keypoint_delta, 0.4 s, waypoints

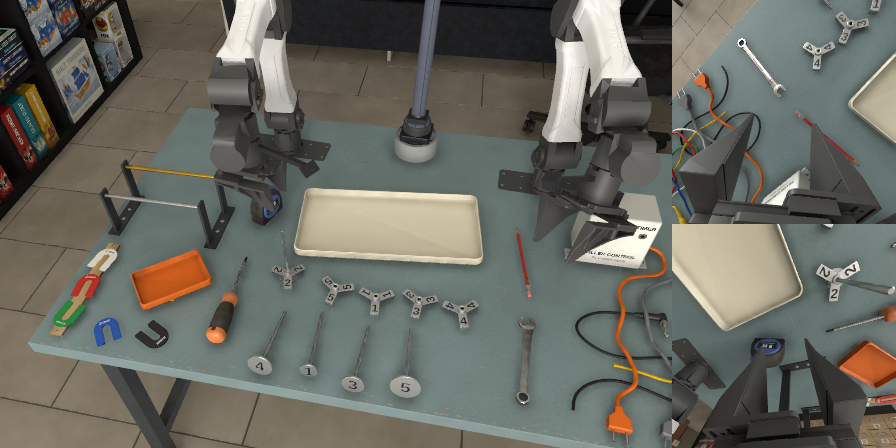R -136 737 810, 2 100 7, -34 8 -94, 52. L 344 722 654, -29 87 -40, -40 27 88, 75. Camera 855, -2 71 70, 100 3 0

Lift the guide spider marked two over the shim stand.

R602537476400493487453488496
